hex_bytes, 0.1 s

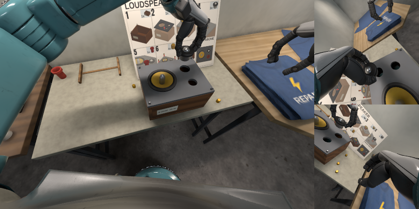R 348 213 259, 0 100 0, -27 0 96, 35, tips 15 22 124, 21 71 125, 4 72 126. L 100 224 345, 0 100 -1, -86 -1 -50, 46, tips 15 -14 124, 21 -75 125, 3 -75 125. Base. Camera 424, 0 86 51, 100 0 0

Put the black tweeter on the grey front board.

800800800800800800A3480080080080080080080080080080C7D3899800800800AC6800800800800800800800800800800800800
